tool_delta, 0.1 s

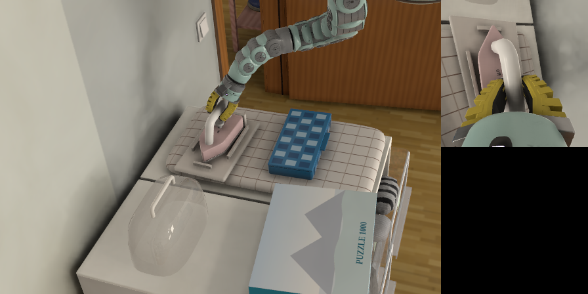R -122 1171 1581, -54 83 -14, -81 -46 37, 21. Camera 1329, -6 64 77, 100 10 0

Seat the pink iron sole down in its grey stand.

R499500501500500499480
